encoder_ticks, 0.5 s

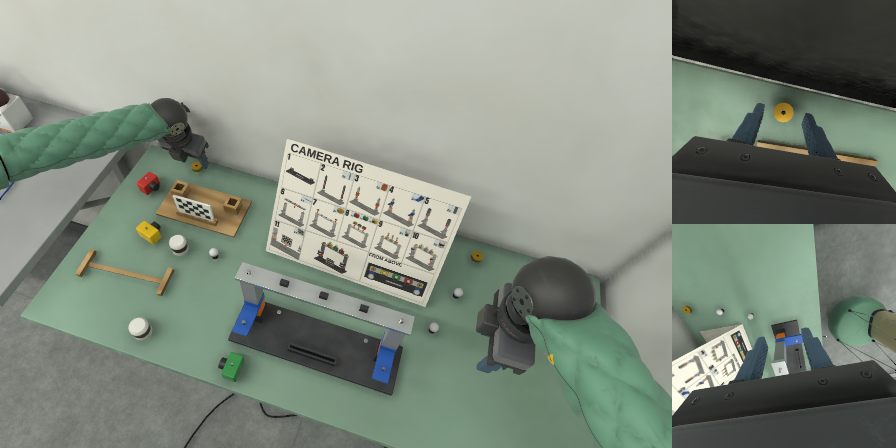R joints 114 76 -112 111 -85 89 -57, 676 -515 317, 0 0 -100, -100 -1 0, 48. L joints 78 27 -95 55 79 -63 32, 1059 249 38, 24 0 -97, 1 -100 0, 54. Torso joints 731. Base. Camera 384 -303 978, 54 11 -83, 30 -95 8
3347,2910,772,3309,1086,3058,1400,48,2938,2351,969,2671,2951,1326,2415,54,731,0,0,2048

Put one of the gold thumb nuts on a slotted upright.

3347,2910,772,3308,1086,3058,1400,48,2922,2345,971,2660,2940,1342,2416,54,731,0,0,2048
